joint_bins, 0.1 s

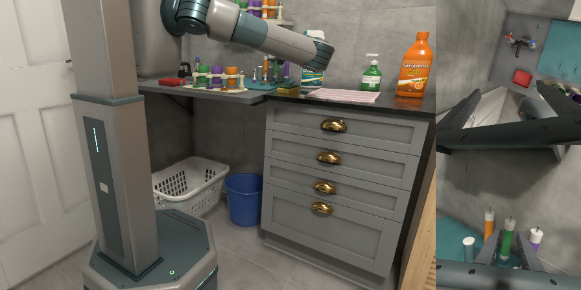R joints 63 46 -68 96 -150 24 43, 835 -175 995, 84 49 -24, 51 -86 0, 39. L joints 158 28 -128 95 130 -103 69, 497 262 1335, 7 31 -95, 42 -87 -25, 128. Torso joints 665. Base. Camera -654 -836 1093, 76 55 -35, 58 -81 -1

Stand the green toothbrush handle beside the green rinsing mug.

129 124 127 122 129 127 126 77 128 128 128 128 128 128 128 255 128 128 128 128
